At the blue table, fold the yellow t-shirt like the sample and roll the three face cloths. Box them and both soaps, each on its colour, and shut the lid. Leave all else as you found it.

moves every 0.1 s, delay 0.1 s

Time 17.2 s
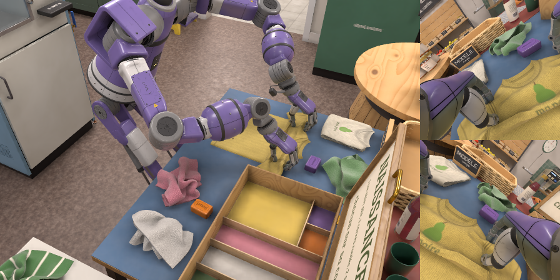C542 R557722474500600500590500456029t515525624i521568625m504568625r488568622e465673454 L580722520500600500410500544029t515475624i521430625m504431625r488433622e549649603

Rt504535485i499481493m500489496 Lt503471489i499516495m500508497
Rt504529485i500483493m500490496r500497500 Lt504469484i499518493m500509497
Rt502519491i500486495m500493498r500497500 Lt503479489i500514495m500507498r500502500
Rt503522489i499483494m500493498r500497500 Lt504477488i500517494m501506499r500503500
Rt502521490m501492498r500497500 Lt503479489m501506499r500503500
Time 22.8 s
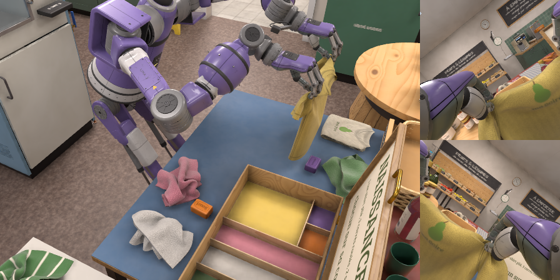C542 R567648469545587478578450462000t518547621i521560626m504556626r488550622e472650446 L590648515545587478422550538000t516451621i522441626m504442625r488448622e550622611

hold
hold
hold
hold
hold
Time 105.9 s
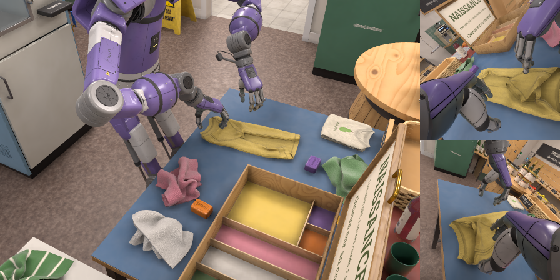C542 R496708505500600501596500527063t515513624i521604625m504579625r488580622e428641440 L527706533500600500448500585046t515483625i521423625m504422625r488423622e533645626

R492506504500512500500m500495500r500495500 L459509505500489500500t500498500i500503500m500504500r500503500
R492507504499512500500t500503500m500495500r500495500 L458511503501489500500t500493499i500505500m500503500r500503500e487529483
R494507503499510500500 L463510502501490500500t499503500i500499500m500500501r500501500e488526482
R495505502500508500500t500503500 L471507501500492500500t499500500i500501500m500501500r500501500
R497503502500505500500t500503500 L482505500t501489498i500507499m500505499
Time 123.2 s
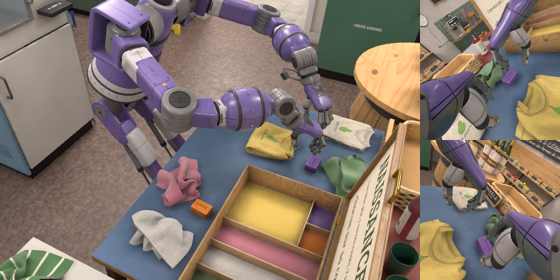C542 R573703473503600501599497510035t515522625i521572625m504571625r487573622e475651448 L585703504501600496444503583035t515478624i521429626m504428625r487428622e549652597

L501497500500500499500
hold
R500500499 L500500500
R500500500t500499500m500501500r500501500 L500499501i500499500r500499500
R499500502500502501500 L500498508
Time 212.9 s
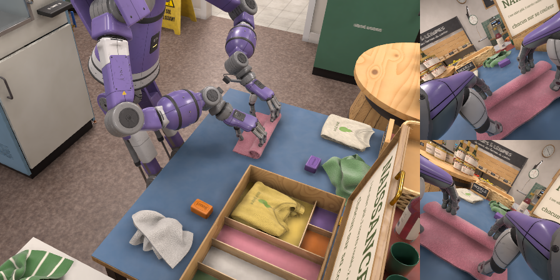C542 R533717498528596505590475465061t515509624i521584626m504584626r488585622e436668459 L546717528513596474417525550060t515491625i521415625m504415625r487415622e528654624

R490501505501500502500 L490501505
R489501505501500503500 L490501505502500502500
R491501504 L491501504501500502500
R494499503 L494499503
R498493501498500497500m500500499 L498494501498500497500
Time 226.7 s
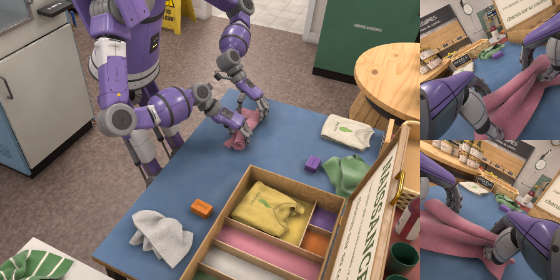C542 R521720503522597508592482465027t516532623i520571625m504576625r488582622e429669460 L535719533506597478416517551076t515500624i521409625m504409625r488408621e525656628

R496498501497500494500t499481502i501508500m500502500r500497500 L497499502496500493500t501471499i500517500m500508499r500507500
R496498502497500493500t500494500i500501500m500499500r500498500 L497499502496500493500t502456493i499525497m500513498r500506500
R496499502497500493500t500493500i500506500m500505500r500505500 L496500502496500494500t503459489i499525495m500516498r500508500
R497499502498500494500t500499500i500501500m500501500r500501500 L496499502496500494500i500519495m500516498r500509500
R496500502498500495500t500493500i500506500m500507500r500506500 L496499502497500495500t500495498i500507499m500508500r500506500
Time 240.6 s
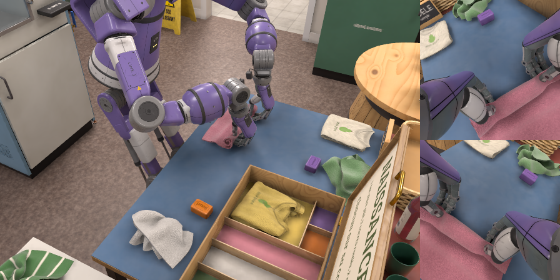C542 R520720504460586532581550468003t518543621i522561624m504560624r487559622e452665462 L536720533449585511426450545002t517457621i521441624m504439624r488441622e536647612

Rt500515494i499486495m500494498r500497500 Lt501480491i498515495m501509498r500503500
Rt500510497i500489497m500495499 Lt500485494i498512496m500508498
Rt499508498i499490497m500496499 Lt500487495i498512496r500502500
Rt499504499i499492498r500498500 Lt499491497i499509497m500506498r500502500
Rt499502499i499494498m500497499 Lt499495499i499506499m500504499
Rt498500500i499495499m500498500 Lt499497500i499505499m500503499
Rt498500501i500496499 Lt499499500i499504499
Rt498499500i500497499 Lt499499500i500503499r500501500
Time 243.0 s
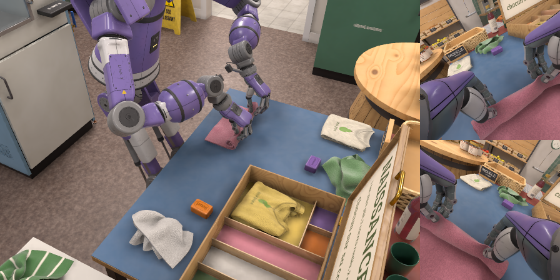C542 R523714502506599514593500464007t515536624i521558626m504558625r487553622e436667459 L538714533491599486414500552006t516464624i521442625m504442625r488447622e530650626

R501497500495500488500t500501500 L501497499493500489500
R500499500495500489500 L500499500493500489500
R499500500495500488500e487503502 L499500501493500489500
R498500501496500488500t500502500 L499501501493500490500
R498501501496500488500 L499501501493500490500
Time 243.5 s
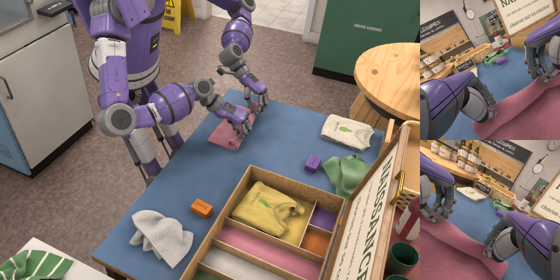C542 R524713502525597507591479465006t515537625i521558626m504557625r487552622e430669460 L538713532509597476416521551006t516464624i521443625m504442625r488447622e527653629

R498502501495500488500i500499500m500499500 L498501502493500489500
R497502500495500488500i500498499r500499500 L497501502494500489500
R497502501495500488500 L497502502494500489500e491508503
R497502501495501489500m500499500 L497502501493500489500
R497502502496500489500t500502499 L497503501493500489500
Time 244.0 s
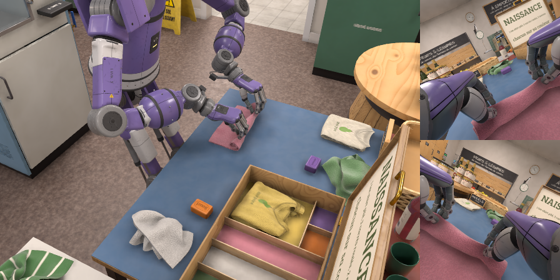C542 R523713502545589499585458468005t515537625i521557625m504556625r487551622e422672463 L538713533527590465422542547006t516464624i521443625m504442625r488447622e521658632

R496502502495500488500 L497503502493500489500
R496503502495500488500 L496502502493500489500
R496504502495500488500i500498500e490505510 L495503503493500490500
R495504503495500488500e491504509 L494504503493500490500
R492505504495500488500 L493506504493500489500
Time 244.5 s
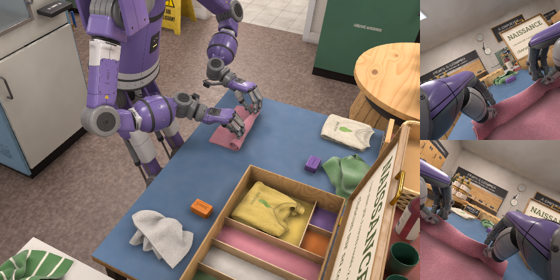C542 R521714503564577492572437472004t515537624i521557626m504556625r487551622e414675469 L536714533544577454433563540006t516464624i521442625m504442625r488447622e514664634

R491507504496500488500 L491507504493500489500
R490508504496500488500 L490508505494500490500
R490508505496500489500 L490508505494500490500
R492507505496500491500 L492508505495500492500
R494505504497500494500 L494506503496500494500e496506495
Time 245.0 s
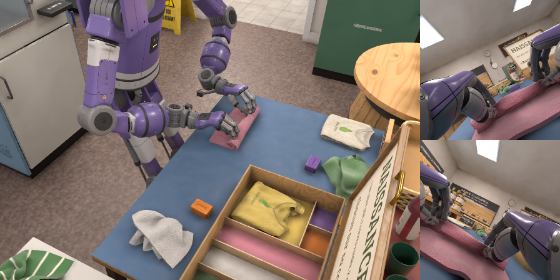C542 R517717505577563488560423477004t515538624i521557626m504556625r487551622e411677473 L532717535556563447445577533005t516463624i521442625m504442625r488447622e509668633

R497503502
L500501500
R500501500500500500500
hold
R500500500 L500500500
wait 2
R500500500501500503500t500501500i500499500r500501500 L500500500502500503500i500499500r500500499
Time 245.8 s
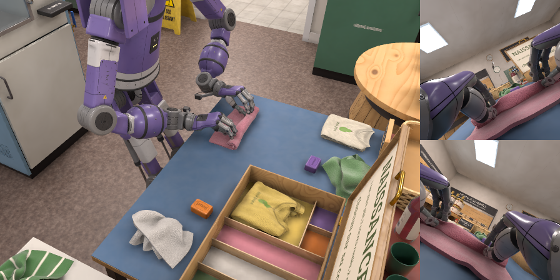C542 R516718506579560486556420478004t515538624i521557626m504556625r487551622e411678474 L531718536559560445448580531006t516463624i521443625m504442625r488447622e508670631

R499499500503500508500t500501500r500503500 L499499500505499508500t499501500r500497499
R498498501505500512500t500495500i500504500m500505500r500508499 L498498501507500511500t499506500i500495500m500495500r500491500
R498497501506500513500t500495500r500509500 L498497501507500512500t500504500i500497500m500497500r500493500
R498497502506500513500t500495500i500504499m500505500r500508500 L498497501507500512500t500506500i500495500m500495500r500491500
R498496502505500513500t500497500i500503500m500503500 L497497501508500512500t500502500i500499500m500498500r500497500
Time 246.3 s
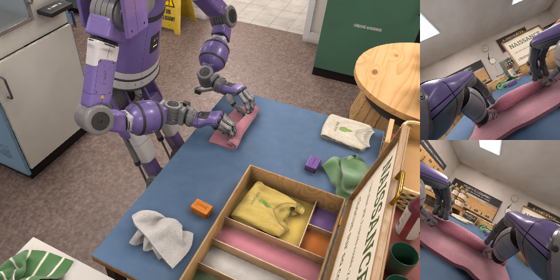C542 R515718506568573491569432473012t515533624i521561626m504560625r487560622e409676472 L530718536548573452437567538014t515468624i521438625m504439625r488439622e510666635

R496496502504500511500t500496500i500504500m500504500r500505500 L496496502507500510500t500505500i500495500m500495500r500494500
R495496502503500508500r500503500 L495496502504500507500t500501500i500499500m500498500r500499500
R495496503502500506500t500495500i500504500m500504500r500505500 L494496502503500505500t500506500i500495500m500495500r500495500
R495495504502500504500t500497500r500502500 L494495503502500504500t500502500i500499500m500499500r500499500e505495501
R494495504502500504500t500495500i500504500m500504500r500504500 L494495503502500503500t500506500i500495500m500495500r500495500e504495502
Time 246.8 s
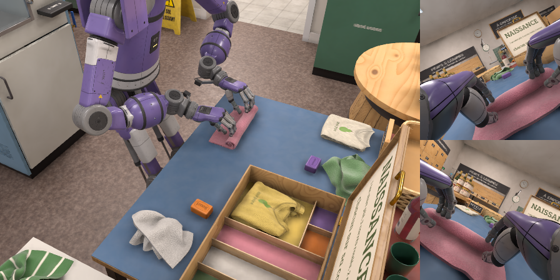C542 R512716508555583495579446470024t515528624i521566626m504566625r487567622e408675470 L527716538537583459428554544025t515473624i521433625m504433625r487432622e512663637

R494496503502500504500t500498500r500502500 L494495503502500503500t500501500i500498500m500499500r500499500
R494496503502500505500t500496500i500504500m500504500r500505500 L494496502503500505500t500504500i500495500m500495500r500496500
R495497503502500507500t500499500i500501500m500501500r500501500 L495497502504500507500t500501500i500499500m500499500r500499500
R496497503503500509500t500497500i500503500m500503500r500503500 L496497502506500508500t500502500i500498500m500498500r500498500
R496497502505500512500t501500500i499500500m501500500r500499500e510497491 L496497502507500510500
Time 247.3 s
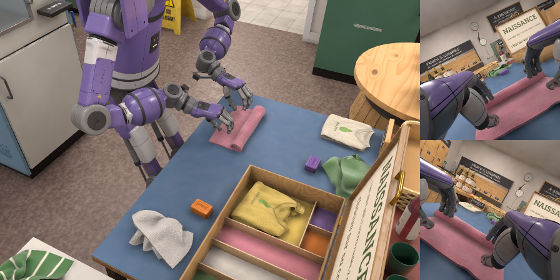C542 R509714509548587498583454468032t515524624i521570626m504570625r487571622e408674469 L524714539530587462424546546033t515477624i521429625m504428625r487428622e513662638

R496497502505500513500t500498500i500501500m500501500r500501500e512497491 L496497502507500512500
R496497502505500513500t500499500e513498492 L496498502507500513500i500501500
R496498502506500513500e513498494 L496498502508500512500i500501500m500501500r500501500
R496499502506500514500e514498494 L496499502508500512500
R498499502504500510500 L497498500506500509500
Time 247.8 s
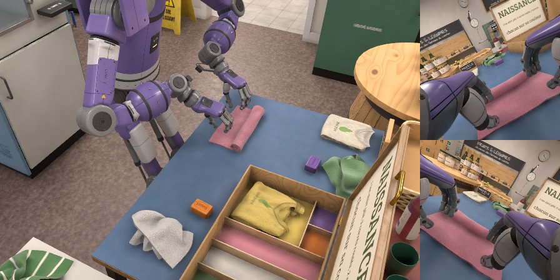C542 R506713511526596507591478465035t515522624i521572626m504572625r487572622e415673465 L521713541510596475416521550034t515478624i521429625m504428625r487428622e518658636

R499499501502500505500 L498500500
hold
hold
R500501500t500501500i500499500m500499500r500499500 L500501500m500501500r500501500
R498507498500500501500t500503500i500498500r500498500 L501506499500500501500t501498500i500501500
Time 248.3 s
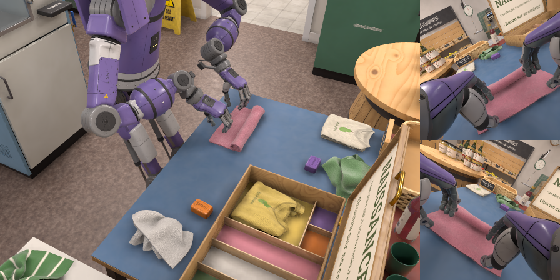C542 R505713511519598510592486464035t515522624i521572626m504572625r487572622e417672464 L520713541504598479415514551034t515478624i521429625m504429625r487428622e519658636

R496513497501500502500t501509498i499494499m500497499 L501512498501500502500t501491499i500505499m500503499r500502500
R497516497501500502500t500503500i500498500m500499500 L501515498502500503500t500499500i500501500m500501500r500501500
R498515498501500502500t500499500m500499500 L501515499t501491498i500506499m500504499
R500513499i500502500 L501513500t500503501i500499501m500500501
R500511500500500501500t500499500i500499500m500498500r500498500 L500511500500500501500t500501501i500500501m500501500r500502500
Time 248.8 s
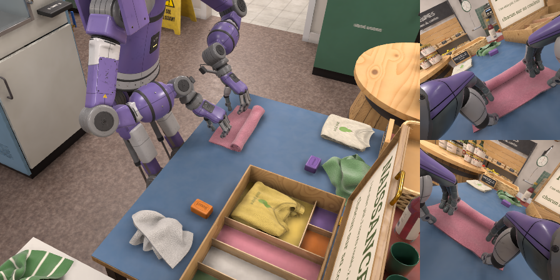C542 R504720510516598511593489464028t515526624i521568625m504570625r487570622e415672465 L520720540501598481415511551023t516471623i521434625m504433625r487430622e518659634

R500506500500500501500t500504500i500496500m500499500 L500506499t499503501
R500503500t500500501i500499500m500499500 Lr500501500
Rt501506499i500496499m500497500r500494500 L500503500
Rt501514497i499492498m500494499r500493500 Lt500502501m500499501
Rt502519494i499489497m500493498 Lt500498500i500504499m501500500r500505500
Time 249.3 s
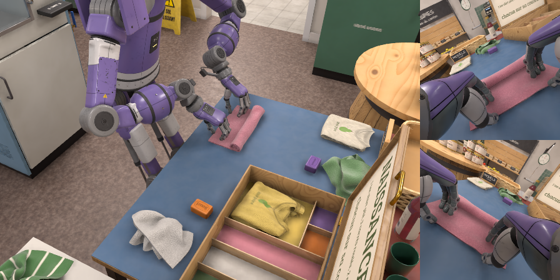C542 R504721510515598511593490464021t516530624i521564625m504567625r487566622e416673465 L520721540500598481415510551025t515473624i521432626m504433625r487432622e518660634

Rt501513496r500496500 L501503500t501491498i500508498m500503499r500507500
Rt500502500i500498500m500497500r500496500 Lt501483496i499512497m500505499e503498498
Rt499498502i500500501m500499501 Lt501486496r500504500
Rt499496502r500497500 Lt500495499i500504500r500504500
Rt499496501r500497500 Lt500501500i500501500r500504500
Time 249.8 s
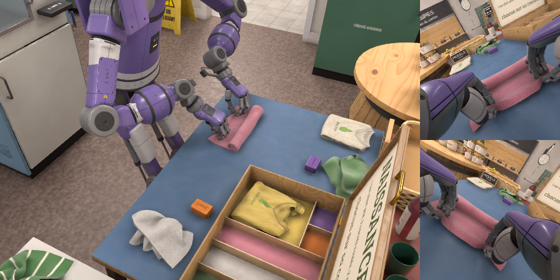C542 R504721510515598511593490464005t516540622i520559624m504562624r487560622e416673465 L521721540500598481415510551006t516461621i520442624m504437624r488438622e519659634

Rt500497501m500499501r500497500 Lt500502500
R500502500t500497501i501501501m500500501r500499500 Lt500503501i500499500m500500501r500501500
Rt500495501i501504501m500502501r500504500 Lt499506502i500496501m500499501r500497500
Rt500494501i500505501m500503501r500507500 Lt499508502i500494501m500498501r500495500
Rt500495501m500504501r500507500 L500502500r500495500
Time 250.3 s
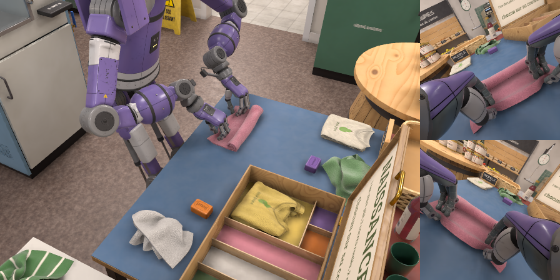C542 R504721510515598511593490464011t515535623i521560625m504561625r487558622e416673465 L521721540501598481415511551010t516465623i521441624m504437624r488440622e519659634

Rr500506500 L500502500m500498501r500495500
Rt500499501i501500500m500502501r500502500 Lt500501501i500500501m500500501r500499500
R501502500i500499500 L500502500t501493498i500503499m500501500r500504500
Rt500501500i500498500m500499501r500499500 L501502500t502481494i500510497m500504499r500505501
R502503499t501509498i500494499m500498500r500493500 L501502499t504469487i500517494m500508497r500505500
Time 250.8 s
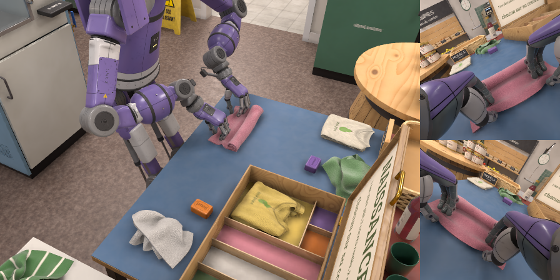C542 R504721510515598511593490464017t515531624i521563626m504563625r487565621e416673465 L521721540500598481415510551015t515468624i521437625m504437625r488436621e519659634

R502503499t502521493i500489496m500495498r500492500 L501502499t504469483i499518492m500510496
Rt503530487i499483493m500492497 L501502499t504471483i499519491m500509496r500503500
R501502500t504530484i499482492m500491497 L501502500t504471483i499521491m501508497
R502502500t504532481i499480491m501491496r500498500 L501502500t505471483r500502500
R502502499t505532481i498479491 L502502499t505470482i499523490m501508497r500502500
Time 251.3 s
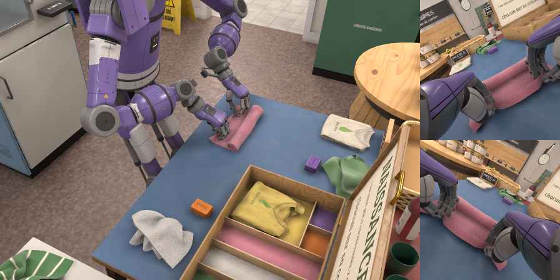C542 R505722510515598511593490464000t516542622i522557624m504557623r487556621e417673465 L521722539500598481415511551000t516456621i520441624m504443623r488442621e519659633

R502502499t505533480i499478490m501491496r500499501 L502502499t505469482m500509497r500503500
R502501499r500499501 L502502499i499524490
R502501499t504533480i498477489m500490496r500499501 L502502499m500510496r500502501
R502502499 L502502499t505469481i496524489
R502502499 Li500525488m501510496
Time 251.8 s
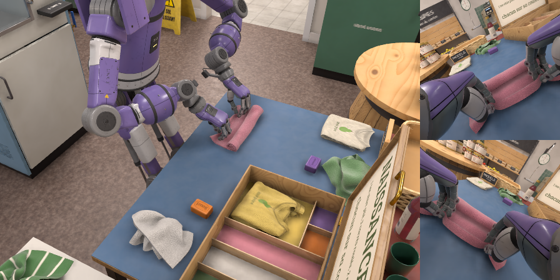C542 R506721509515598511593490464000t517543622i522557625m504556623r488553621e417673465 L522721539500598481415510551000t514455621i520441625m504444623r488446621e519659633

Rt506534479i499475488m501490496r500501501
hold
Rr500501501
Rt505534479m500489495r499500501
Rt505535479
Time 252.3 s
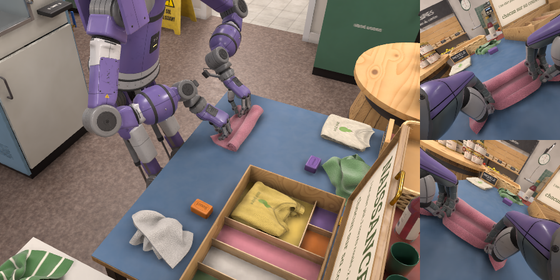C542 R507721509515598511593490464000t516544622i522557625m505556624r488551621e417673465 L523721539500598481415510551000t514455621i520441625m504445623r488448621e520659633

hold
Ri497475488
Rm501488495
hold
Ri498474487r500500501
Rt506535478
hold
R500501499501500501500 L501501500501500501500
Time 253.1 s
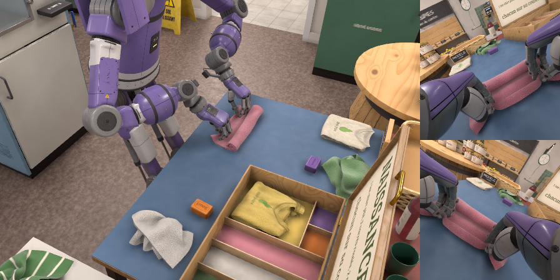C542 R507721509515598511593490464000t515544622i522557626m505556624r488550622e418673465 L523721539500598481415510551000t514455621i520441625m504445623r488448621e520659633

R501499499501500502500 L501499500501500502500
R503496498502500503500 L502495499502500503500
R505492498502500504500 L502492499502500504500
R505490497502500505500t504529484i498478490m499490496 L504490498503500505500t505475486i500521491m500507497
R506489497502500505500t503521490i498483493m499492497e514496493 L505489498503500505500t504482492i500517494m500505498r500501500
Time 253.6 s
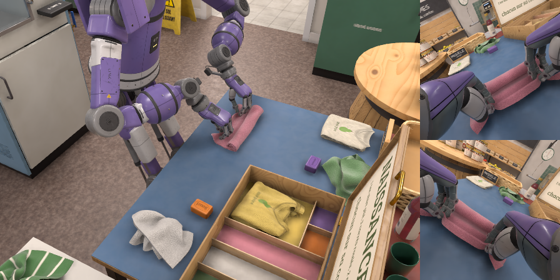C542 R508719509510599513593495464000t515544622i522557626m505556624r487551622e420673464 L523719538496599483415505552000t515455621i520441625m504444623r488447622e521658632

R507490497503500506500t502515494i499487495m500494498 L505489497504500506500t502488496i499513496m500503499
R508490496503500508500 L506490497505500507500m501504499
R509490496503500509500 L508490496505500508500
R509490495504500509500r500499499 L509491495505500508500t502486494m501505498r500501500
R510492495504500509500 L510492495505500508500i499513495
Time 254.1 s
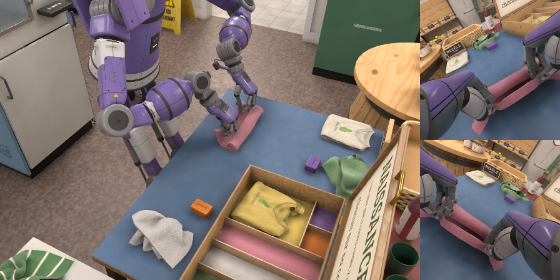C542 R511714507498598517593509464000t515543623i522557626m504556625r487551622e428671461 L526714537484598491415491551000t515456622i522441626m504443625r488448622e526654629

R510494495504500509500 L511493494505500508500
R511495495504500510500 L511495494506500509500m500505498
R511496494504500510500 L511497494506500509500
R512498494503500509500 L512498494505500509500e510491487
R513499494504500509500 L512499494505500509500
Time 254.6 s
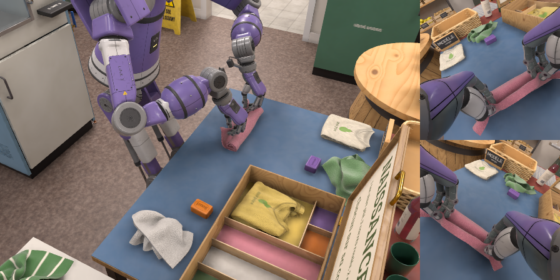C542 R516711505481595524590527465000t515543623i522557626m504556625r487550621e438669461 L531711535469595500418473550000t516457622i522442626m504444625r488448622e531650623

R513499494504500509500 L513499494505500508500
R513499493504500509500 L513500493505500508500
R512500494503500508500 L512501494505500507500
R512502494503500508500 L512502494505500507500
R511504494502500507500 L512503494504500506500
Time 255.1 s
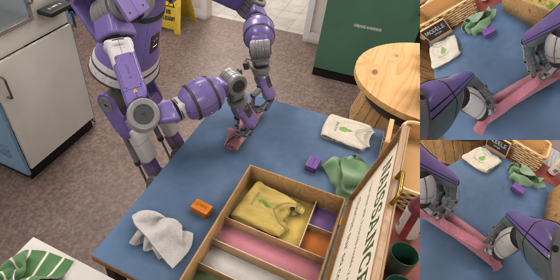C542 R522710502466589530584543467000t515543623i522557626m504556625r487550621e449667462 L537711532455589508423457547000t516457623i522442625m504444625r488448622e535647616

R511504494502500507500 L511504494504500506500
R509504496502500506500 L509504495503500505500
R507503496502500504500 L507503496502500504500
R504503498501500502500 L504502498
R502501499
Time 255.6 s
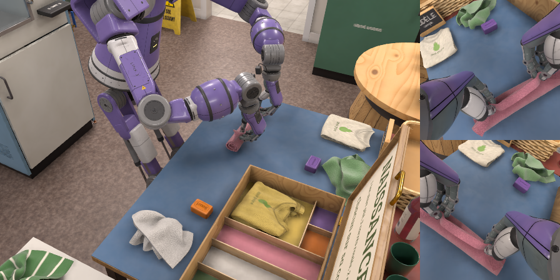C542 R527712500457584533579553469000t515542623i522557626m504556625r487550621e457665465 L541712529447584513428447544000t516457623i522442625m504444625r488448622e537647609

hold
hold
hold
R500501500500500499500t502515494i498488495m500495498r500501501 L500501500500500499500t501488495i498511496r500499500
R501501499499500497500t501505498i499494498m500499500r500505501 L501501499499500498500t500496498i498506498m500501499r500496500
R501501499498500496500t500495500i499500499m500502500r500508500 L501501499498500497500t500505501i499501499m500498500r500493500
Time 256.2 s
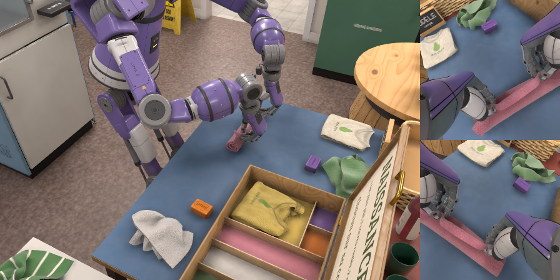C542 R527713500458584533580552469000t515542623i521557626m504556625r487551622e457665465 L542712529448584513427448544000t515457623i522442625m504444625r488448622e537647608

R501501499498500496500t500493501i500501500m500503501r500507500 L501501499497500496500t500508502i500499500m500496501r500493500
R501501500498500496500t500490501i500505499m500506500r500507500 L501502500497500496500t500510502i500496500m500495501r500494500
R501501500499500496500i500504500m500504500r500504500 L501501500498500496500
R501502500499500496500t500494500i500505500m500505500r500505500 L501501499498500496500t500505500i500496500m500496500r500496500
R501502499498500496500t500498500m500502500 L501501499498500496500t500502500i500499500m500499500r500498500
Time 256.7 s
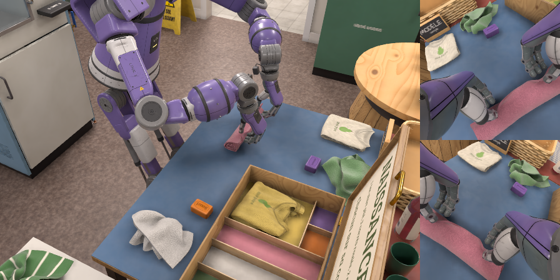C542 R528713499464588531583545468015t515531624i521561625m504561625r487561622e455666464 L543713529454588509424455546015t515468625i521438625m504438626r488439622e536648610

R501501500498500495500t500497500i500504500m500504500r500505500 L501502500498500496500t500503500i500497500m500496500r500496500
R501501500498500496500 L501502500498500497500t500502500m500498500
R501501499499500496500t500496500i500504500m500504500r500504500 L500501500497500497500t500504500i500495500m500495500r500495500
R501502500499500496500 L501501499497500497500t500502500i500498500m500498500r500498500
R500502500499500497500t501496500i500504500m500504500r500504500 L501501499498500497500t500505500i500495500m500496500r500496500
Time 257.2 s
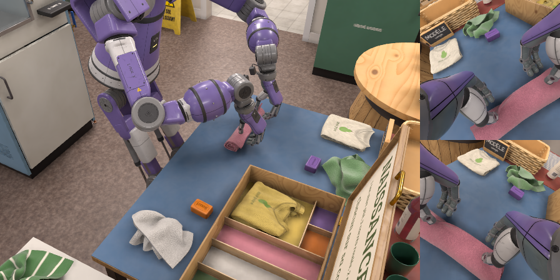C542 R529714499472592528587537467026t514526624i521567625m504567625r487568622e451667464 L543714529460591505421463548025t515473625i521433625m504433625r488432622e535648613

R501502500499500498500 L501502499499500498500t500502500i500498500m500499500r500498500
R502501499499500498500t500495500i500504500m500504500r500504500e499498498 L500502499499500498500t500505500i500495500m500495500r500495500
R501502500499500498500t500497500e499498498 L501502499499500498500t500502500i500499500m500498500r500498500
R501501500499500498500t500495500i500504500m500504500r500504500 L501502500499500498500t500505500i500495500m500495500r500495500
R500502500499500498500t500498500 L500502500t500502500i500498500m500498500r500499500
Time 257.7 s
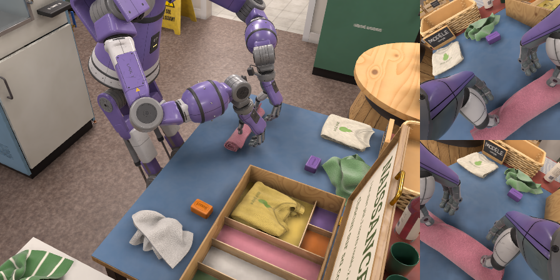C542 R529715499475593526588533466037t515521624i521573625m504573625r487573622e450667463 L544715528463593503419467549035t515478625i521428625m504428626r488427622e535649613

R501502499t500495500i500504500m500505500r500504500 L500502500499500498500t500506500i500495500m500495500r500495500
R501502500500500498500i500503500m500503500r500503500
L500501500499500499500
Rt500499500 L501500499
hold
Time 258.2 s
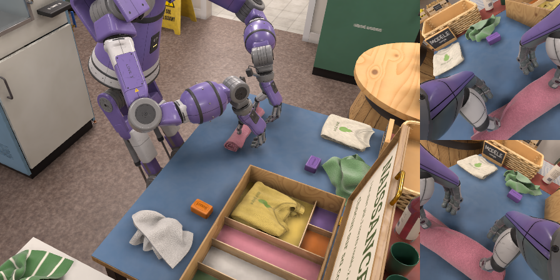C542 R530716499477594526589531466046t515516624i521577625m504577625r487577622e450667463 L544716528465594502419469549045t515483625i521423625m504423626r488423622e534650614

hold
L499495501498500496500t500501500i500499500m500499500r500499500
L497489501495500492500i500498500m500498500r500498500e500496511
L496487503494500491500t500502500i500498500m500498500r500498500
L496487503494500491500i500498500m500498500r500498500
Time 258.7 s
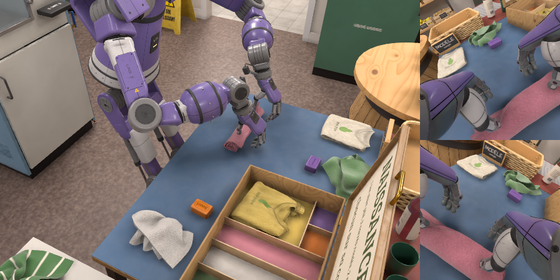C542 R530716499477594526589531466046t515516624i521577625m504577625r487577622e450667463 L544713528472596498417477551047t515484625i521422625m504422626r488421622e534649616

R500500499 L496489505494500491500t500503500i500497500m500497500r500497500
L496490506494500491500
L497494505
L499497502499500498500
hold
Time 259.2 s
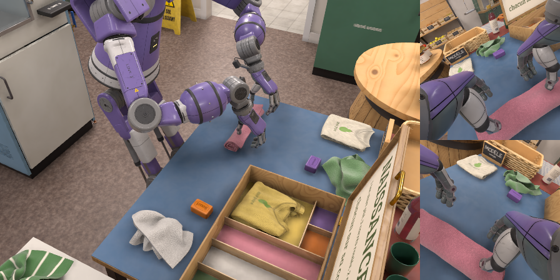C542 R530716498477594526589531466046t515516624i521577625m504577625r487577622e449667463 L542708530485598490415492552053t514487625i521419625m504419626r488418622e532649623

hold
L500501500
hold
L500501500
L500501500
L500501500
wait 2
R500497501498500498500 L502496504499500499500
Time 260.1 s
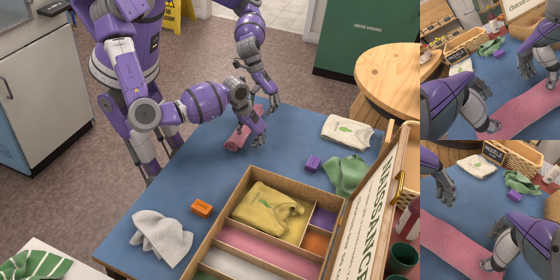C542 R530716498477594526589531466046t515516624i521577625m504577625r487577622e449667463 L543708530485598490415492552053t514487625i521419625m504419626r488418622e532649623

R499493502497500495500i500501500m500501500r500501500 L504491509499500498500t501501500i500499500m500499500r500499500
R498489504497500491500 L506487515498500497500
R498487505496500489500t500499500i500501500m500501500r500501500 L507484518498500497500t500502500i500499500m500499500r500499500
R498489506494501488500 L507484519498500497500
R498493506494501488500 L507485518498500497500
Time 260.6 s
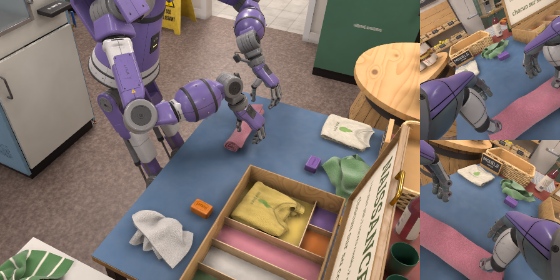C542 R530711500490597520592516464047t515516624i521578625m504578625r487578622e445668462 L545703536489599487415497552056t515489625i521418625m504418626r488417622e531644632

R497496508494501488500 L506488517499501497500
R496498509493502488500 L506488516500502497500
R495499511492503488500 L505489514501502497500
R495499513492503488500 L505490514501502497500
R495500514492502489500 L504491513500502497500e497487513
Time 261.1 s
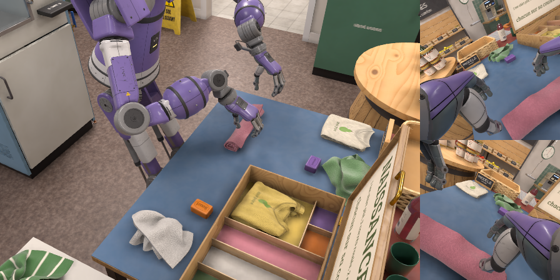C542 R529709503510599509592494461048t515515624i521578625m504578625r487578622e439672465 L548697544494599487416502554056t515489625i521418625m504418626r488417622e529640639

R494500515492502488500t500501500 L504491513500502497500
R494500514492502488500 L504492513500502497500
R494500515492503488500e491510514 L503493513500503497500
R495501515492503489500 L504493514500503497500
R496502515492503489500t500499500 L504493514501502497500
